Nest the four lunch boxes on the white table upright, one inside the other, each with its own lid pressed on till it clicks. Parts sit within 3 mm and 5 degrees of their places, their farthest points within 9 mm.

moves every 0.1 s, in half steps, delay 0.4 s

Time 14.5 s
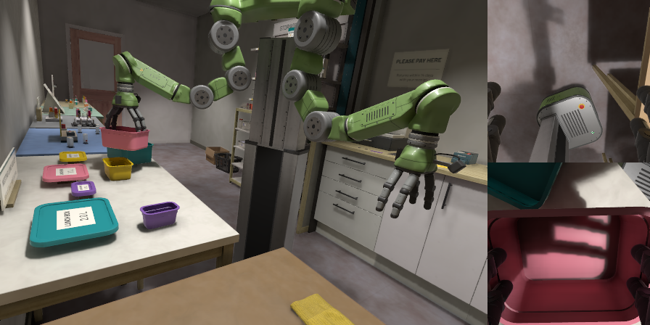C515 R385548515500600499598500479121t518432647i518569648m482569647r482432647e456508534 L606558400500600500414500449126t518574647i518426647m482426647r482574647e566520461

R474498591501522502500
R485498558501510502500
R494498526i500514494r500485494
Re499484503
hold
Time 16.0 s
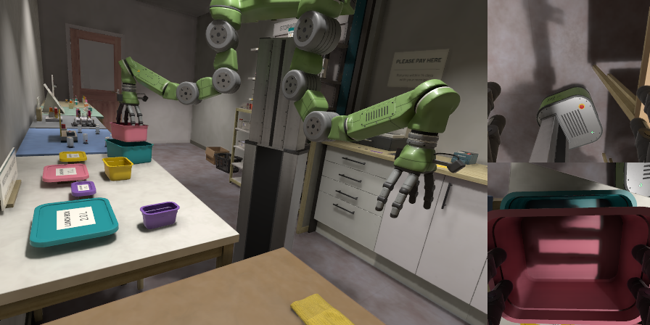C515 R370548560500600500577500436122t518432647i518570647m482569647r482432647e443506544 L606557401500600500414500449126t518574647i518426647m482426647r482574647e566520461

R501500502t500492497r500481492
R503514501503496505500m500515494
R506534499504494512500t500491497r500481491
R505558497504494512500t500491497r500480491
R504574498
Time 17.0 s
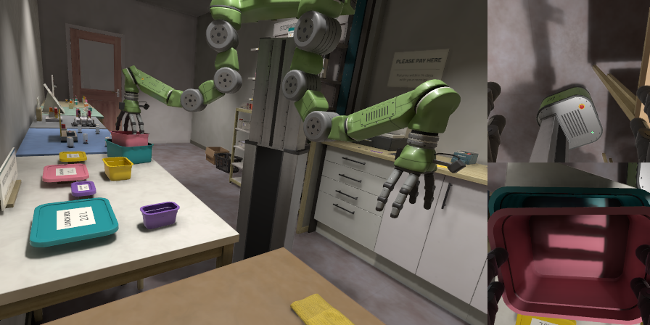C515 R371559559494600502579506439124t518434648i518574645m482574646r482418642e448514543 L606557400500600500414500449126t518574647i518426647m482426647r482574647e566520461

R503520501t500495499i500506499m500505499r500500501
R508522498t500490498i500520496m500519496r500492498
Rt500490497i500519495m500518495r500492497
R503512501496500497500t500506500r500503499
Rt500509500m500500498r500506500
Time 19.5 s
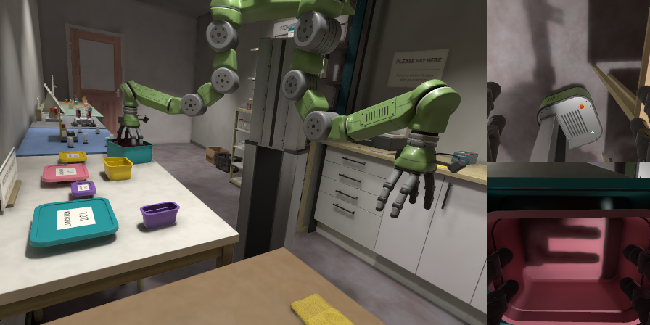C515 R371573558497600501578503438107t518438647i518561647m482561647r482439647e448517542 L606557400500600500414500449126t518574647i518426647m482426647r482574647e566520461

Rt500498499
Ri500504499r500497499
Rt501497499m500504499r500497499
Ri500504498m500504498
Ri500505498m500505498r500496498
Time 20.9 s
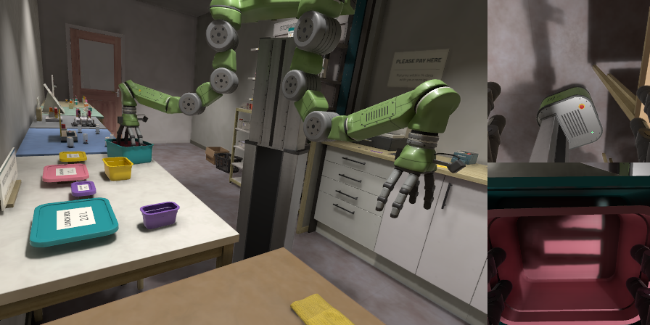C515 R371573558500600500577500436121t519431647i518568647m482568647r482431647e446517543 L606557400500600500414500449126t518574647i518426647m482426647r482574647e566520461

Rt500493498m500508497
Rt500497499i500506498m500505498r500496498
Rt500504500i500498499m500497499r500503499
Ri500497500m500496500r500504500
Rt500504500i500496500m500495500r500506500
Rt500503500i500495500m500496500
Rm500497500
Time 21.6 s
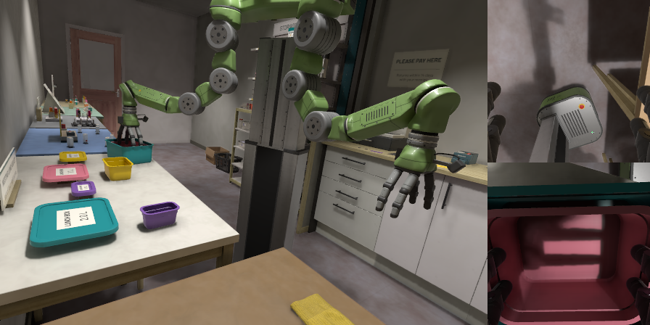C515 R371573560500600500576500435121t519431647i518569647m482569647r482432647e446517543 L606557400500600500414500449126t518574647i518426647m482426647r482574647e566520461

Rt500506501i500489502m500488502r500512502
Rt500498500i500500499m500499500r500500501
Rt500501501i500496501m500496501r500504501
Rt500499499i500504499m500505499r500495499
hold
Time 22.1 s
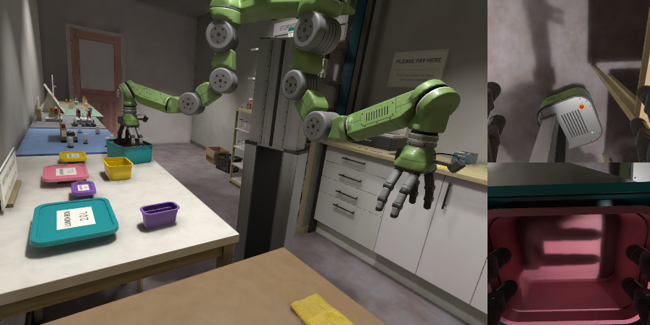C515 R371573560500600500576500435109t519437647i518563647m482563647r482438646e446517543 L606557400500600500414500449126t518574647i518426647m482426647r482574647e566520461

hold
hold
R501478502t500506500i500497500m500497500r500503500
R500458500t500512500i500491500m500491500r500509500
R500450500t500513500i500489500m500488500r500512500
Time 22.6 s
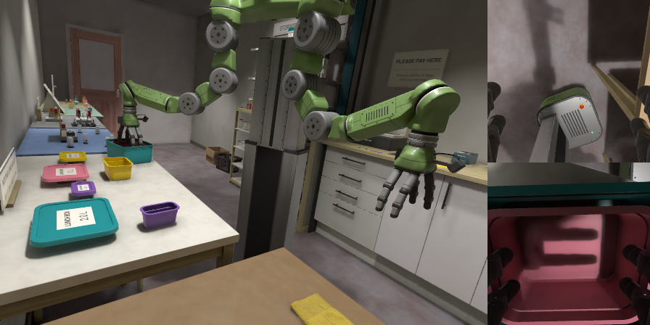C515 R371573560500600500576500435107t519439647i518561647m482561647r482439647e446517543 L606557400500600500414500449126t518574647i518426647m482426647r482574647e566520461

R503458494t500508500i500489500m500488500r500511500
R506470477500502500500i500489500m500488500r500512500
R507482453500506500500t500502500i500488500m500488500r500512500
R508490426500510500500t500504500i500488500m500488500r500512500
R510494404500514500500t500507500i500488500m500488500r500512500
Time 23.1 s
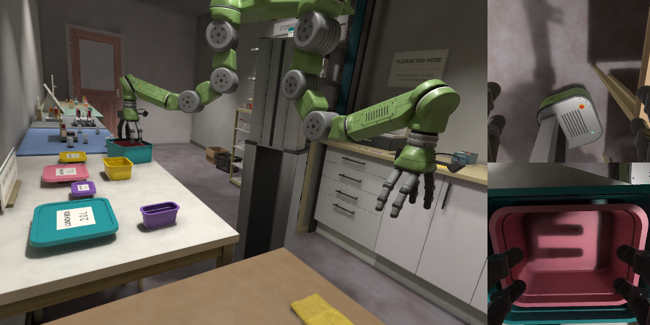C515 R371566559500600500576500435089t519449646i518554647m482554647r482446647e445515543 L606557400500600500414500449126t518574647i518426647m482426647r482574647e566520461

R514498390499516498500t500508500i500488500m500488500r500512500e514500472 Le500502500
R514498386497516499500t500509500i500488500m500488500r500512500
R514498386498514501500t500512500i500488500m500488500r500512500
R512500391498514501500t500512500i500488500m500489500r500511500
R511502406497512499500t500512500i500494500m500495500r500506500
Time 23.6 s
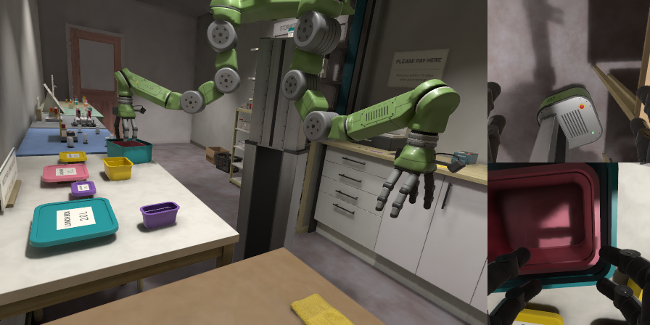C515 R373561542500600501571501429062t519457646i518536647m482535647r482465647e448515539 L606557401500600500414500449126t518574647i518426647m482426647r482574647e566520461

R509506427497510499500t500512500i500495500m500495500r500504500
R505512454t500503499i500494498m500494498r500506498
R503520476498502501500t500509497i500482494m500483494r500517494
R502530492t500503500i500499500m500499500r500501500
R500534500t500508498i500492497m500492497r500507497
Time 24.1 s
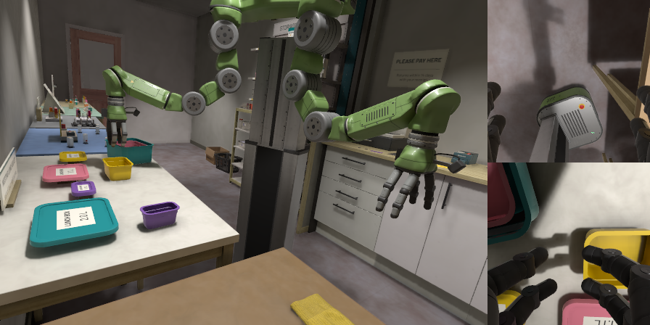C515 R376562516500600501562500422032t519473647i518521647m482521647r482480647e449516532 L606558400500600500414500449126t518574647i518426647m482426647r482574647e566520461

R499522503t500498502i500508503m500508503r500492503
R502508504500500500500t500499501
hold
hold
R499516498e497516499
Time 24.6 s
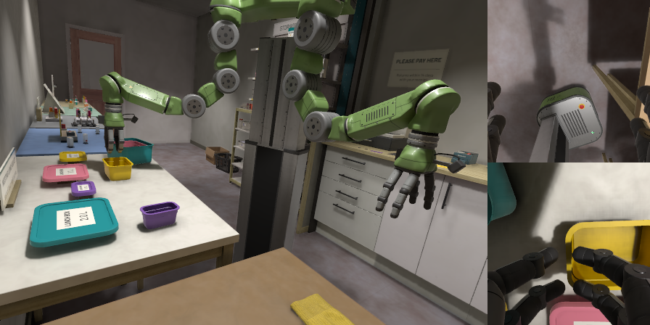C515 R376568509500600500560500420010t519484645i518511644m482510644r482489644e449518530 L606557400500600500414500449126t518574647i518426647m482426647r482574647e566520461

R496532497500498500500i500501500e497520499
R497536499e500514500
R498524501
R501514502
hold
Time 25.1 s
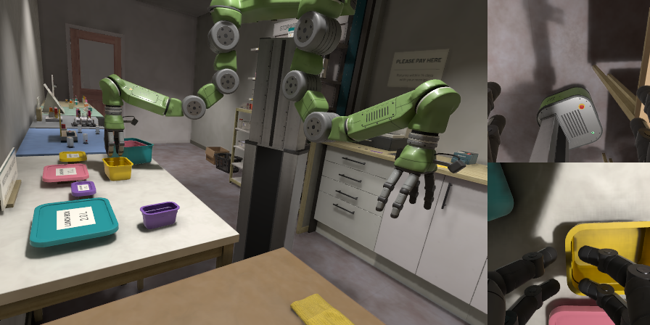C515 R376571509500600500560500420019t519482646i518517647m482518647r482483647e449519530 L606558400500600500414500449126t518574647i518426647m482426647r482574647e566520461

hold
R503500501t500502500i500497500m500497500r500503500
Rt500504500i500495500m500495500r500505500
R501500502t500504500i500495500r500505500
Rt500504500i500495500m500495500r500505500
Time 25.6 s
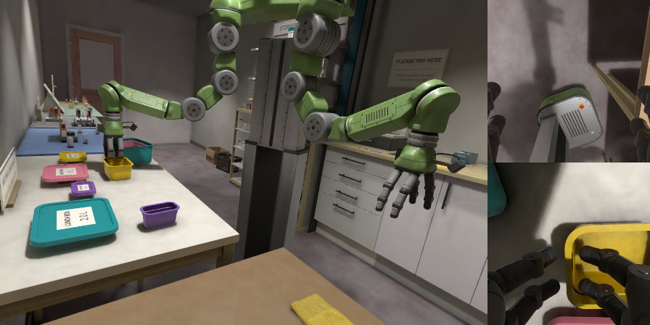C515 R376576509500600500561500420020t519482646i518518647m482518647r482483647e449521530 L606557400500600500414500449126t518574647i518426647m482426647r482574647e567521461

Rt500504500i500495500m500495500r500505500
Rt500504500i500495500m500495500r500505500
Rt500504500i500495500m500495500r500505500
Rt500504501i500494500m500495500r500505500
Rt500504501m500499500r500501500
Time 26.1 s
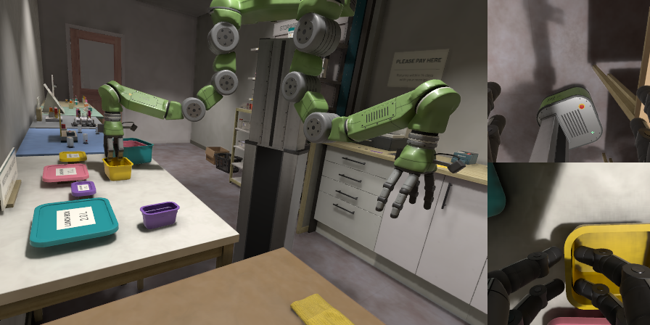C515 R376576509500600500561500420009t519487646i518512647m482512647r482488647e449522530 L606557400500600500414500449126t518574647i518426647m482426647r482574647e567521461

Rt500502499i500495498m500495498r500506498
Rt500507495i500488493m500487493r500513493
Rt500512492i500481489m500480489r500520489
Rt500513493i500481489m500480489r500521489
R501496502i500482491m500481490r500520490
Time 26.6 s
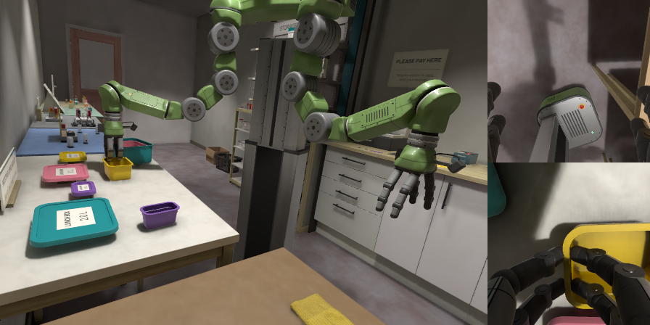C515 R376576509500600500561500420000t519492648i518508648m482509648r482491648e449521530 L606557400500600500414500449126t518574647i518426647m482426647r482574647e567521461

R501480502
R501458502
R500432504500498500500
R498414510
R493410529503496501500
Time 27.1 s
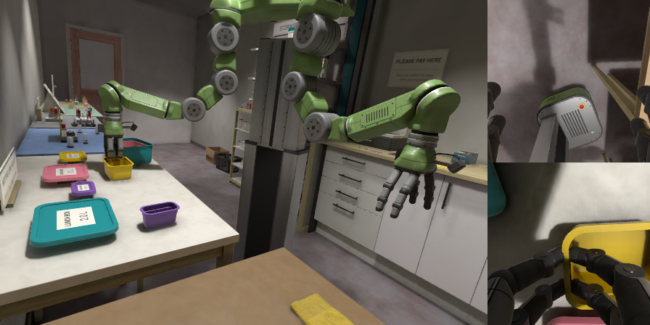C515 R376576509500600500561500420000t519492646i518506646m482507646r482493646e449521530 L606557400500600500414500449126t518574647i518426647m482426647r482574647e567521461

R488416550504492503500
R481430576505490504500
R477442596505490504500
R472458613506490503500
R469470621506490503500
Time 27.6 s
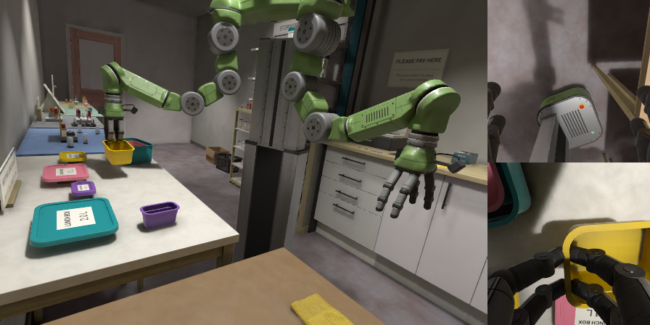C515 R375557512499600501563502422000t519492646i518506646m482507646r482493646e448516530 L606558400500600500414500449126t518574647i518426647m482426647r482574647e567521461

R469480625506490503500
R469486625507488505500
R469494621506488506500
R472498613505490504500
R480500590505494504500
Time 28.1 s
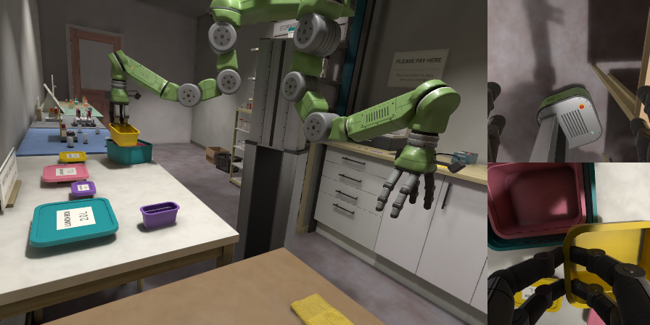C515 R368545539495600505569507428000t519492646i518506646m482507646r482493646e444508536 L606557400500600500414500449126t518574647i518426647m482426647r482574647e567521461

R486500562
R492500532
hold
R503498501
hold
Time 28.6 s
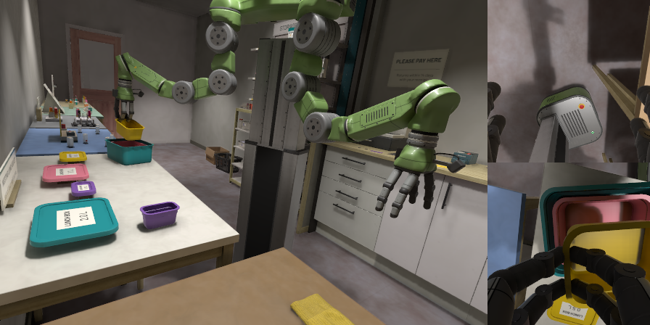C515 R361544566491599508575512435000t519492646i518506646m482507646r482493646e438506545 L606557401500600500414500449126t518574647i518426647m482426647r482574647e567521461

R502502499
R504524498
R506548494
R507578496
R504592498
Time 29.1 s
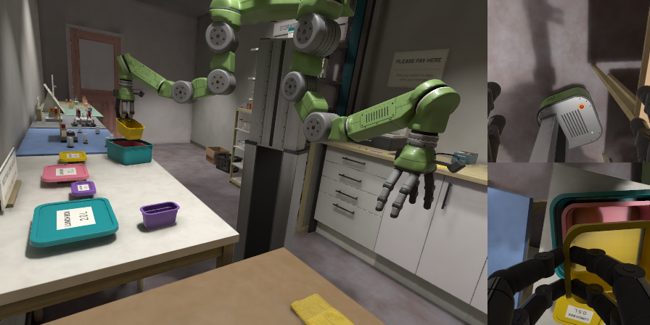C515 R360543569490599508575513435000t519492646i518506646m482507646r482493646e437506546 L606557400500600500414500449126t518574647i518426647m482426647r482574647e567521461

R501584502
R501560502
R501532502
hold
hold
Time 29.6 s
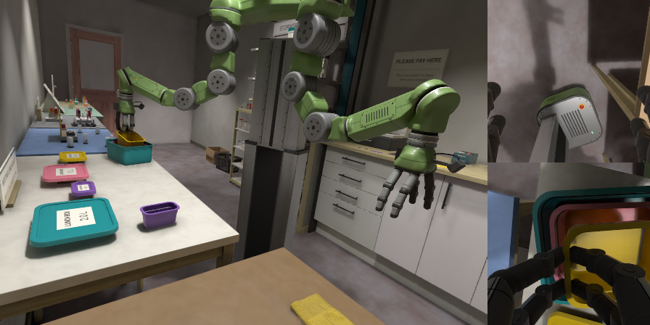C515 R361560568491599508575512435000t519492646i518506646m482507646r482493646e440513545 L606557400500600500414500449126t518574647i518426647m482426647r482574647e567521461

hold
hold
hold
R499504503
R498508505500502500500
R498508505
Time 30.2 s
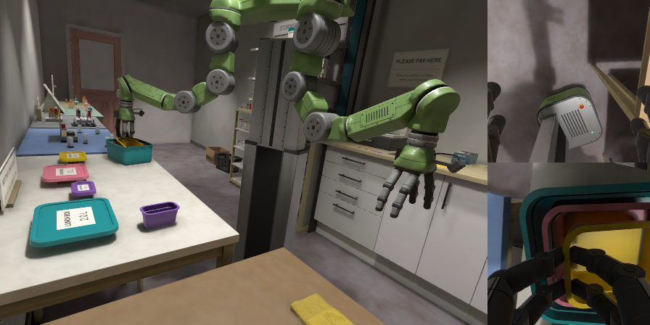C515 R361567568491599508575513435000t519492646i518506646m482507646r482493646e441516545 L606557400500600500414500449126t518574647i518426647m482426647r482574647e567521461

R499506503
R501504502498500501500
Rt500509496i500486493m500485493r500515493
Rt500503499i500495498m500495498r500505498
Rt500499500i500501500m500501500r500499500
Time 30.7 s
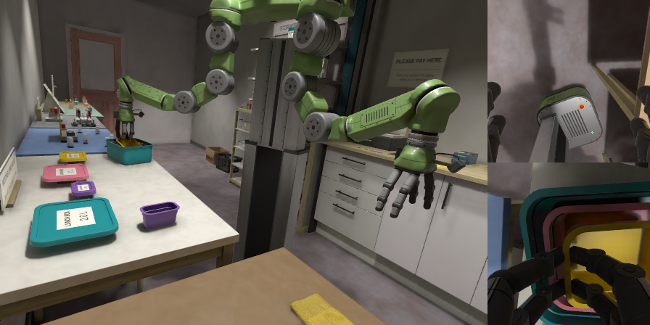C515 R360568569491599509574513434000t519492646i518506646m482507646r482493646e440516545 L606557400500600500414500449126t518574647i518426647m482426647r482574647e567521461

Rt500499500i500501500m500501500r500499500
Rt500498500i500502500m500501500r500498500
Rt500498500m500502500r500498500
Rt500495500i500506500m500505500r500494500
hold
Rt500498500
Rt500499500m500502500
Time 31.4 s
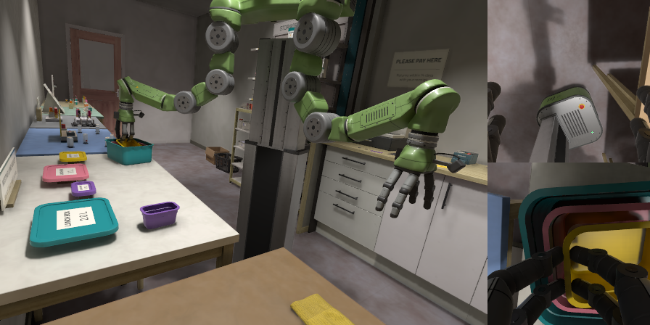C515 R360568569490599508574512434002t519490646i518509647m482509647r482491647e441516545 L606557400500600500414500449126t518574647i518426647m482426647r482574647e567521461

hold
hold
R500480500t500494501i500506500m500506500r500495500
R502464499t500489501i500511500m500511500r500489500
R505468497t500485500i500516500m500516500r500484500
R509488495499500498500t500483500i500518500m500518500r500482500
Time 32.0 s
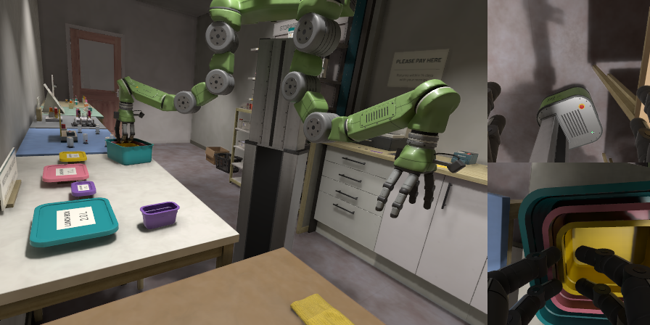C515 R360568569490599508574512434013t519486646i518514647m482514647r482485647e441516545 L606557400500600500414500449126t518574647i518426647m482426647r482574647e567521461

R511498494498498496500t500483500i500519500m500519500r500481500
R511500492497498495500t500487500
R515500490495500496500
R517500489495500496500
R518500488495498496500
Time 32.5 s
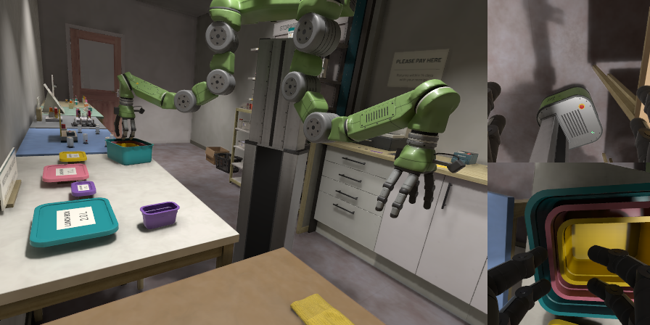C515 R361563568490599508574512434038t519472647i518527647m482527647r482473647e441515545 L606557400500600500414500449126t518574647i518426647m482426647r482574647e567521461

R516498487497498495500
R516498487497498495500
R517500489495500496500
R515500490495500496500
R513498491497498495500
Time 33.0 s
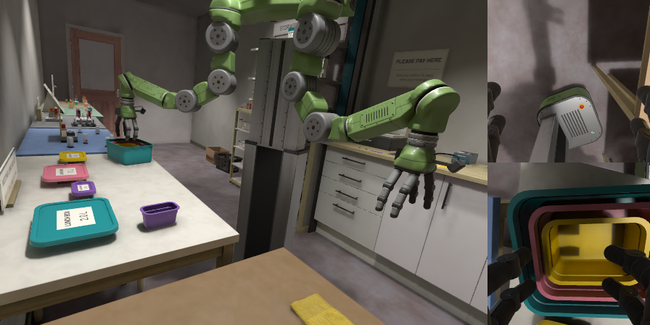C515 R364564565494600505575508434069t519457647i518542647m482542647r482458647e442514545 L606557400500600500414500449126t518574647i518426647m482426647r482574647e567521461

R511500492497498495500
R511504494
R507518496
R504532498t500498500i500502500m500502500r500498500
R500526500
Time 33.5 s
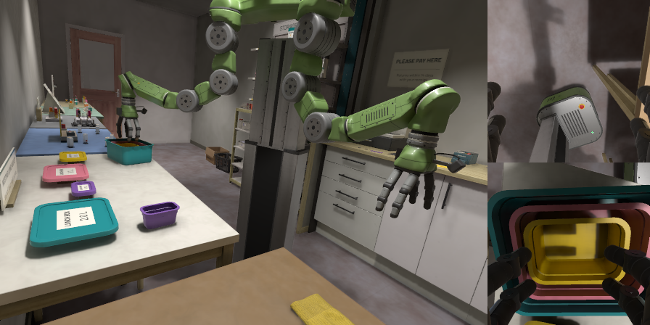C515 R368563562499600502576502435070t519457647i518543647m482543647r482457647e443514544 L606557400500600500414500449126t518574647i518426647m482426647r482574647e567521461

R501512502i500502500m500502500
R501514502
R503526501
R501526502
R501520502t500497500i500503500m500503500r500497500
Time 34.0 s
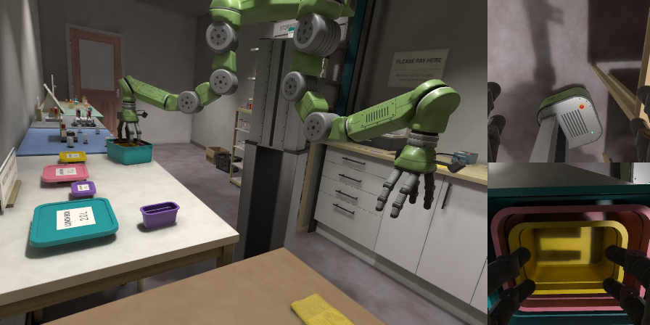C515 R370568560500600501576500435071t519456647i518543647m482543647r482457647e444516544 L606557400500600500414500449126t518574647i518426647m482426647r482574647e567521461

R501510502t500493500i500508500m500508500r500492500
Ri500507500m500507500
hold
hold
Rr500497499
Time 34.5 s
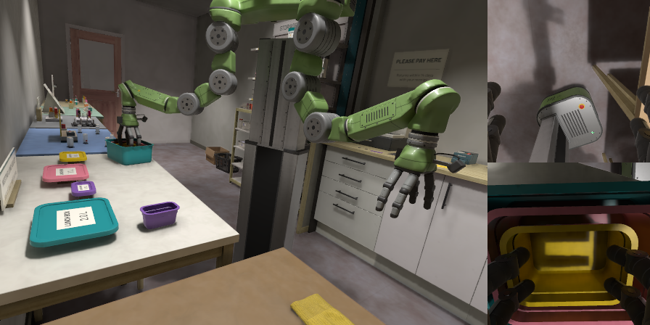C515 R370573560500600501576500435074t519454647i518545647m482545647r482455647e445517544 L606557400500600500414500449126t518574647i518426647m482426647r482574647e567521461

Ri500502499m500503499
Ri500503499r500497499
Rr500496499
Rm500503500
Ri500503500m500504500
Rr500495500
Rt500498500i500503500
Rt500498499
Ri500503500r500494500
R501498502m500505500
R503496501
R504496498t500498500
